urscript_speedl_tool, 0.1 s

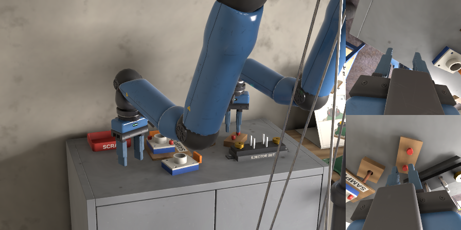R 200 679 1752, 0 100 1, 100 0 -7, 24. L -118 661 1470, 1 100 0, 72 -1 69, 49. Base. Camera 1639, 0 34 94, 100 0 0

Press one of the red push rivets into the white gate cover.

speedl(in_tool([0.000, 0.000, 0.000, 0.00, 0.00, 0.00]), a=5) # right
rq_move(190) # right
speedl(in_tool([0.016, -0.077, 0.020, 0.00, 0.00, 0.00]), a=5) # left
rq_move(123) # left
set_base([0.000, 0.000, 0.00])
